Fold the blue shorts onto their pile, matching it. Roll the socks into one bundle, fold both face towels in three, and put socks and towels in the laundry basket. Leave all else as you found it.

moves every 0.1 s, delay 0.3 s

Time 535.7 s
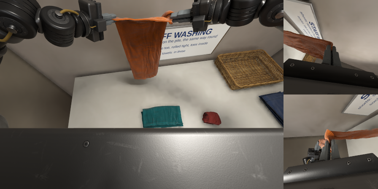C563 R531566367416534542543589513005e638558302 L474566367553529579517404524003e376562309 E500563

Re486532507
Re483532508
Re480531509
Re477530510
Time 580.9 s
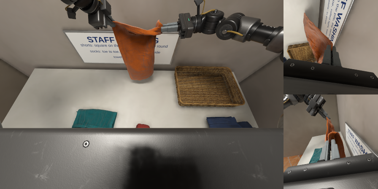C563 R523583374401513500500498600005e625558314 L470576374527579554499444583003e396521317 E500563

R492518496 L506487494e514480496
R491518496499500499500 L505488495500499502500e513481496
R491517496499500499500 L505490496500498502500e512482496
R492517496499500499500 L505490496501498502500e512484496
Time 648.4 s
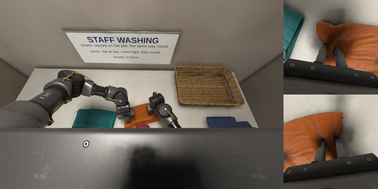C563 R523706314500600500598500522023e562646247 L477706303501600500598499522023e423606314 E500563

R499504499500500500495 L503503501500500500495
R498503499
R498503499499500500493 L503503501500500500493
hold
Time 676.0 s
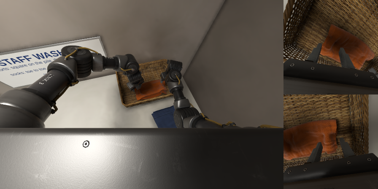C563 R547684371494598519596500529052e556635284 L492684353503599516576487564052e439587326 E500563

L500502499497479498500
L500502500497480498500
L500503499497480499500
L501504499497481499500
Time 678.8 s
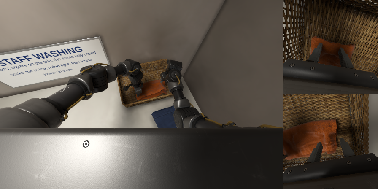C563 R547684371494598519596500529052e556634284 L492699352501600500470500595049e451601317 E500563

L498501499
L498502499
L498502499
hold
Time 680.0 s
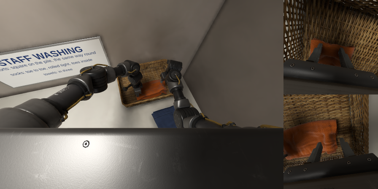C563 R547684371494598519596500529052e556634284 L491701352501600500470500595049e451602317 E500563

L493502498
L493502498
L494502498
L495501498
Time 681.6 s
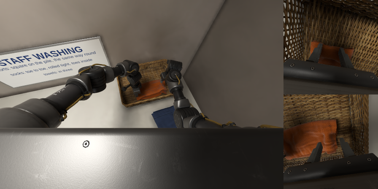C563 R546684371494598519596500529052e556634284 L490700352500600500471500596049e449602317 E500563

L504504501
L502504500
L500505500
L499505500
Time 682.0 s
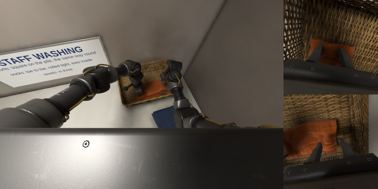C563 R546684371494598519596500529052e556634284 L493701352500600499471500596049e454601317 E500563

L500504500
hold
hold
hold
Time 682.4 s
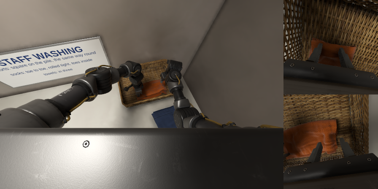C563 R547684371494598519596500529052e556634284 L493703352500600500471500596049e456602316 E500563

hold
hold
L500501500
hold
hold
hold
hold
L500501500
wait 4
L499501499
L497501499
L494501498
L493501498
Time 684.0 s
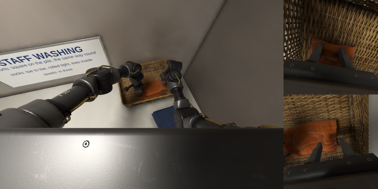C563 R547684371494598519596500529052e556634284 L493703353500600500471500596049e456602316 E500563

L492501498
L492501498
L492501498
L492501497
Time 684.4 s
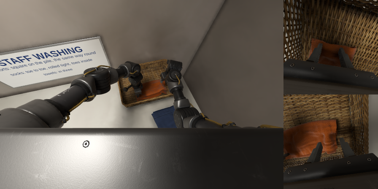C563 R546684371494598519596500529052e556634284 L491703352500600500471500596049e452603316 E500563

hold
L496501498
hold
hold
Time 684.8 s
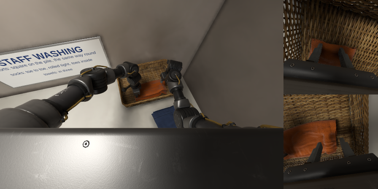C563 R546684371494598519596500529052e556634284 L488703351500600500471500596049e449603316 E500563

hold
L497502500
L495502499
L493501498
L492501497
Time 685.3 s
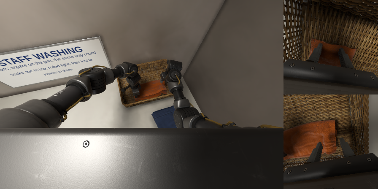C563 R546684371494598519596500529052e556634284 L488703351500600500471500596049e448603316 E500563

L492501497
L492502498
L492502498
L492501498
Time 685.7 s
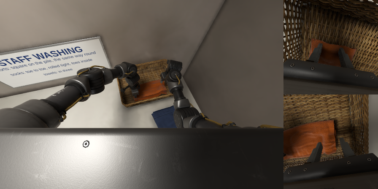C563 R547684371494598519596500529052e556634284 L486703350500600500471500596049e445604317 E500563

L492501497
L492502497
L493502497
hold
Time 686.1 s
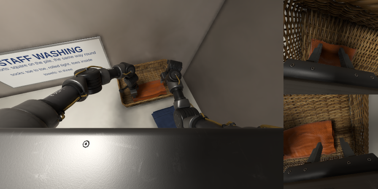C563 R546684371494598519596500529052e556634284 L484703350500600500471500596049e442604317 E500563

hold
hold
L499491500501500501500
L498483499
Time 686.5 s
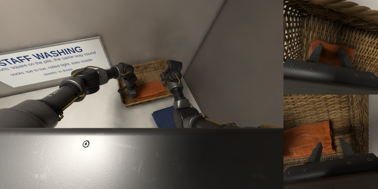C563 R547684371494598519596500529052e556634284 L482704349500600500471500596049e440604317 E500563

L498476499502501501500
L498476498
L499475498
L499476497501501500500
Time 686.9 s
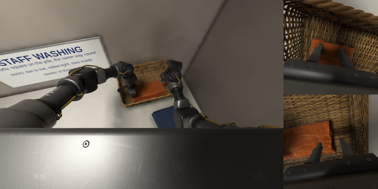C563 R547684371494598519596500529052e556634284 L482698349499600501471499596049e437603318 E500563

L499476497e489486508
L497477495e490482510
L494476492500502501500e488479510
L490475488499502501506e483478509
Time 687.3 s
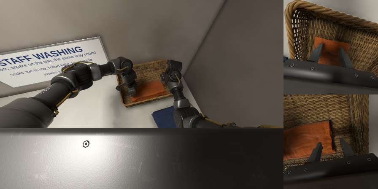C563 R546684371494598519596500529052e556634284 L481689348499600503472497596049e431599320 E500563

L484473481499502500500e476475509
L480473475498502499512e471472508
L475475470e469466508
L472477467498502500505e470463507
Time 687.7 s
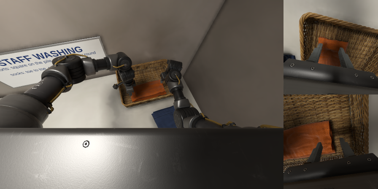C563 R546684371494598519596500529052e556634284 L478679344499600503474497597055e425590323 E500563

L471483466498503500500e473464505
L472488465498503500506e473475500
L472494465498503500500e472488495
L472498466498503500506e471499491
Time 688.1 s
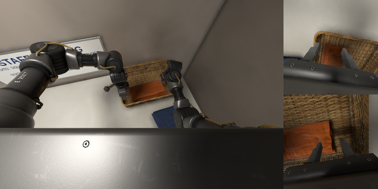C563 R547684371494598519596500529052e556634284 L468671332499600502477498597066e414577326 E500563

L471501466498503499500e471503488
L470502465498503499507
L469503463498503500500
L468503462498503500507
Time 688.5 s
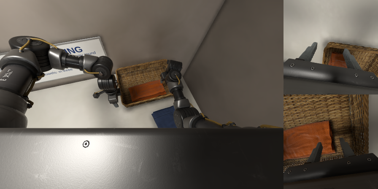C563 R547684371494598519596500529052e556634284 L457669318500600500481500598078e402575323 E500563

L469504461498503500500
L469504461498503499505
L469505461499503500500
L470504462499503500505
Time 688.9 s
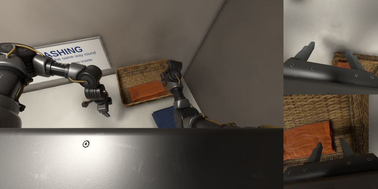C563 R547684371494598519596500529052e556634284 L445670304500600498485502599092e390577316 E500563

L472505463499503500500e470505476
L474505464499503499503
L477505466499503500500
L479505469499503500500
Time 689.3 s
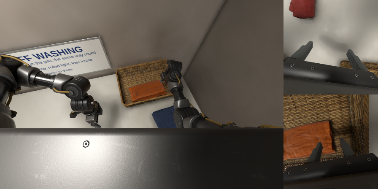C563 R547684371494598519596500529052e556634284 L434672289501600496489504599102e379580307 E500563

L482506471500503500500
L484507472500502500503
L485507473501502500500
L486508474501502500500
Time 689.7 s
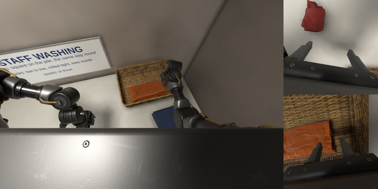C563 R547684371494598519596500529052e556634284 L426674277501600495493505600105e369582296 E500563

L487509475501502500500
L489511476501502500500
L490511477502502500500
L491512478502502500500
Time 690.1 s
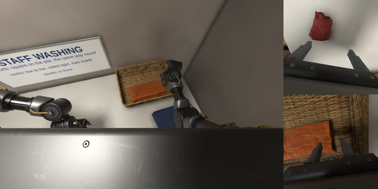C563 R547684371494598519596500529052e556634284 L420677267501600496496504600108e362585284 E500563

L491512478502502501500
L493511481502502501500
L496507488
L499503495
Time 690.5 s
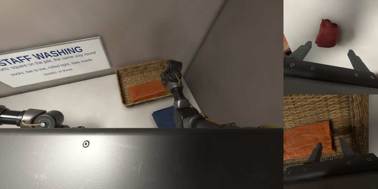C563 R547684371494598519596500529052e556634284 L416682258500600499499501600108e356587271 E500563

hold
hold
hold
L499506501
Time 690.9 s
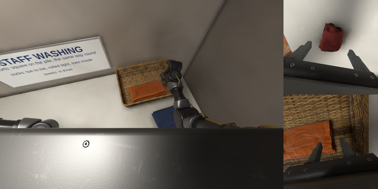C563 R547684371494598519596500529052e556634284 L415684255499600500500500600108e354588265 E500563

L497512502501499500500
L496517502
L497517502501499499500
L498517502500499499500
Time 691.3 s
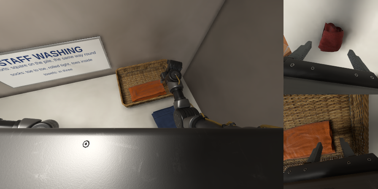C563 R547684371494598519596500529052e556634284 L415686255499600500499500600108e354589264 E500563

L499516502e503506501
L500516501e504507503
L500516500
L499516500
